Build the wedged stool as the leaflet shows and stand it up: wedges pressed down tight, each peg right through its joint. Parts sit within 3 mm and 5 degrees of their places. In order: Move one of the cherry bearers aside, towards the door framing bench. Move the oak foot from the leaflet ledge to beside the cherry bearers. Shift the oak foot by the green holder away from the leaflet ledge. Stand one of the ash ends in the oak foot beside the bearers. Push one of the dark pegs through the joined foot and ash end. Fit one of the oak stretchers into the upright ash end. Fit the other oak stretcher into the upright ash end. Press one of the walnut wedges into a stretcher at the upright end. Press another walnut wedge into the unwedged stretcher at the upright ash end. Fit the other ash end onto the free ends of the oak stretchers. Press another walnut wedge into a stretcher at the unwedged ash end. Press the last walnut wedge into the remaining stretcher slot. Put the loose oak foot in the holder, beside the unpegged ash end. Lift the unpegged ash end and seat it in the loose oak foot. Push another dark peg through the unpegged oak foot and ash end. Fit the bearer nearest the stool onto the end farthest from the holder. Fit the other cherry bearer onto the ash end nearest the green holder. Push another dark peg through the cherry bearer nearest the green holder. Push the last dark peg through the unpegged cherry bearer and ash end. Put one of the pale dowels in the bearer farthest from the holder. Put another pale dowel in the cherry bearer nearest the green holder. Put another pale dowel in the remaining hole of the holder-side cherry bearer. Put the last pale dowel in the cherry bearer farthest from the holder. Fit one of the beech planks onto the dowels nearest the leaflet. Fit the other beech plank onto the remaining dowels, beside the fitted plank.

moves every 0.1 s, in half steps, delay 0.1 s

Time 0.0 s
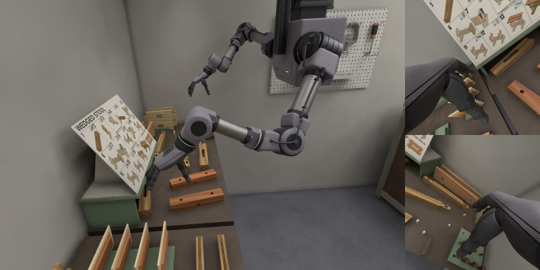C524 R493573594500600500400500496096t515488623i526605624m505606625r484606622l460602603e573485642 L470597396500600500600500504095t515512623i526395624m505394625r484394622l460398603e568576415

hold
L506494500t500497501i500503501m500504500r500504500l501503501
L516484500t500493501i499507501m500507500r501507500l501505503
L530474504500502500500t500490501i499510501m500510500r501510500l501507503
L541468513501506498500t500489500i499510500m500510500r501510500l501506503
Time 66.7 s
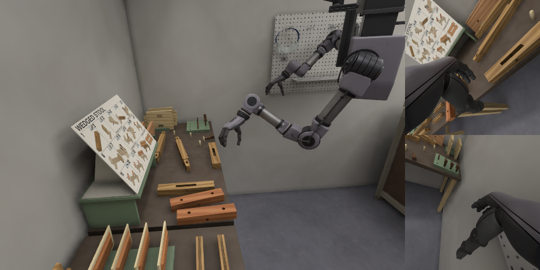C524 R631592645500600500412500548096t515488623i526605624m505606625r484606622l460602603e725504645 L533612489501597474600501505056t515489624i524418626m505418625r486418622l464417609e622606479

L503498497500500497500
hold
L500500500
B501501501
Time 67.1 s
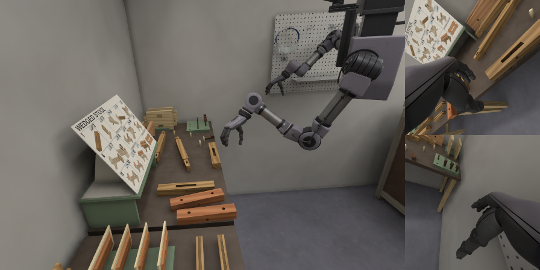C524 R631592645500600500412500548096t515488623i526605624m505606625r484606622l460602603e725504645 L533612488502597474600499505056t515489624i524418626m505418625r486418622l464417609e622606479

L500500500 B504503508
B511509521
B519516536
B525522550
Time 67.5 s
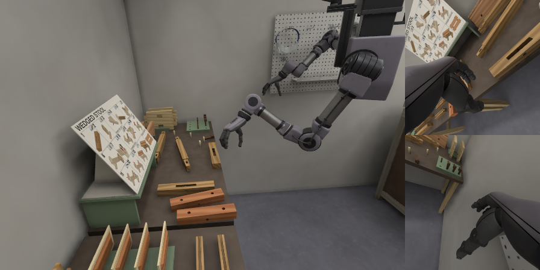C524 R618592640500600500409500542096t515488623i526605624m505606625r484606622l460602603e711504646 L530612477504597474599499511056t515489624i524418626m505418625r486418622l464417609e618606474

B530526559
B533528566
B535530570
B534531570
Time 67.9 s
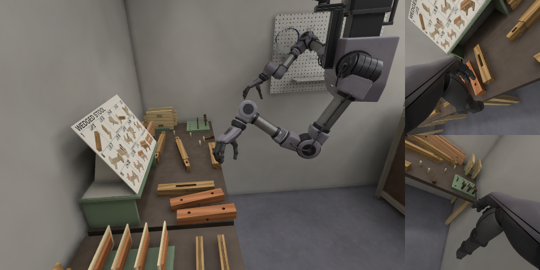C524 R575592619500600500403500524096t515488623i526605624m505606625r484606622l460602603e665504642 L521612442508597476595499530056t515489624i524418626m505418625r486418622l464417609e608606455

B532529565
B528525557
B523520547
B517514534
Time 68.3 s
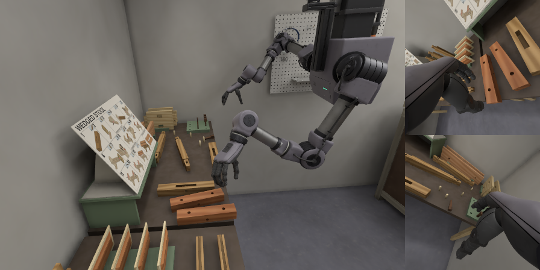C524 R541592591500600500400500506096t515488623i526605624m505606625r484606622l460602603e626503631 L519612408512597478588499547056t515489624i524418626m505418625r486418622l464417609e603606437

B509508518
B505501507
B508493510
B518486522
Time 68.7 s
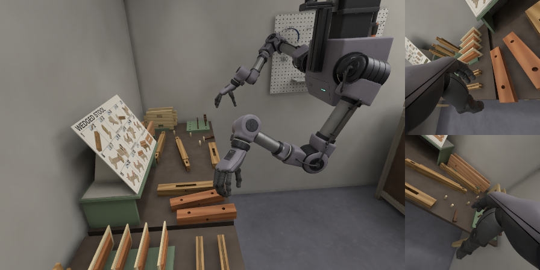C524 R533592586500600500400500502096t515488623i526605624m505606625r484606622l460602603e616504629 L520612401514597478586499551056t515489624i524418626m505418625r486418622l464417609e602606434

B529480536
B539475548
B545470556
B550467561
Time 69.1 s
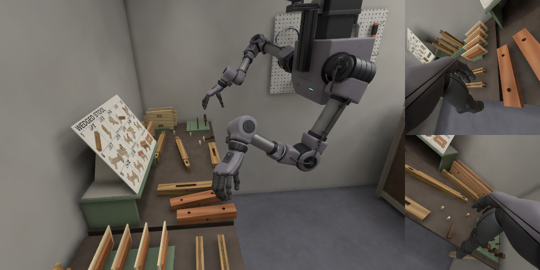C524 R506592580500600500401500488096t515488623i526605624m505606625r484606622l460602603e582504634 L517612395516597480578499562056t515489624i524418626m505418625r486418622l464417609e595606439

B552466563
B554466565
B552467563
B547470558
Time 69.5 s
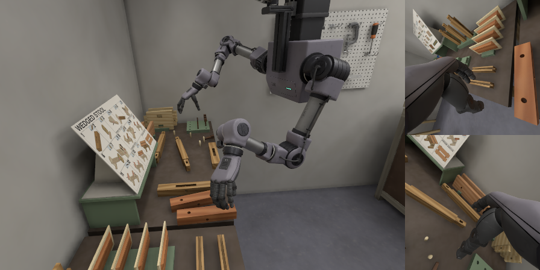C524 R468592565500600500405500469096t515488623i526605624m505606625r484606622l460602603e532504633 L515612386520597484565500576056t515489624i524418626m505418625r486418622l464417609e583606444

B540474550
B532479540
B523484529
B513491517
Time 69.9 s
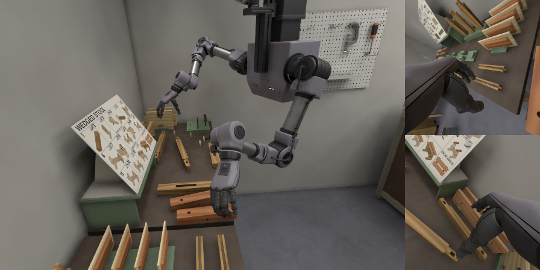C524 R445592551500600500410500457096t515488623i526605624m505606625r484606622l460602603e500504627 L515612380522597486554500584056t515489624i524418626m505418625r486418622l464417609e575606446

hold
hold
hold
hold
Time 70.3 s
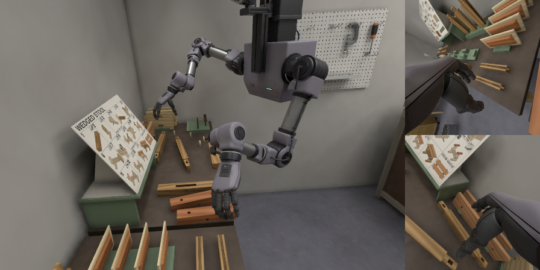C524 R444592550500600500410500456096t515488623i526605624m505606625r484606622l460602603e498504626 L516612379522597487554499584056t515489624i524418626m505418625r486418622l464417609e574606446

hold
hold
hold
R495498503500502503500
R480488515500508506500
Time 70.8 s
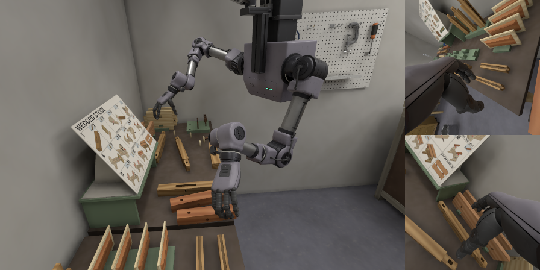C524 R443592550499600500410499457096t515488623i526605624m505606625r484606622l460602603e498504626 L515612379522597487554499584056t515489624i524418626m505418625r486418622l464417609e574606446

R458474535501516511500
R437462557502524520500
R423452576504534524500
R418444598502544525500
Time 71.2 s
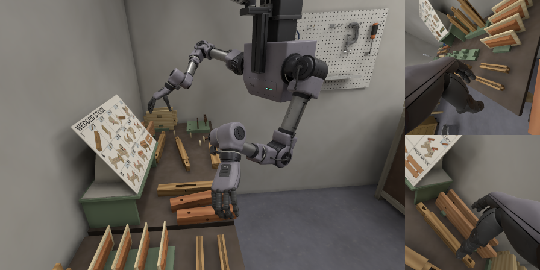C524 R430584562487599503404488473096t515488623i526605624m505606625r484606622l460602603e503510632 L515612379522597487554499584056t515489624i524418626m505418625r486418622l464417609e574606446

R420442621502552525500
R436452632500558521500
R451464639498564514500
R472482633496564505500
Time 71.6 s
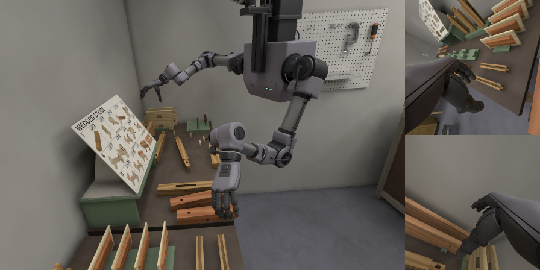C524 R415573590475596511405474516096t515488623i526605624m505606625r484606622l460602603e511531639 L515612379522597487554499584056t515489624i524418626m505418625r486418622l464417609e574606446

R491502617494562498500e512610489
R507522595491556489500e501616474
R519536568489550483500
R523542541488542480500
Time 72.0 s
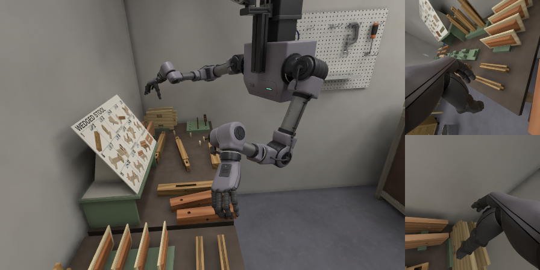C524 R416576611487599511418484555096t515488623i526605624m505606625r484606622l460602603e511554635 L515612379522597487554500584056t515489624i524418626m505418625r486418622l464417609e574606446

R526544519487534478500
R524540502487526478500
R519530493490516481500
R513520490493510486500
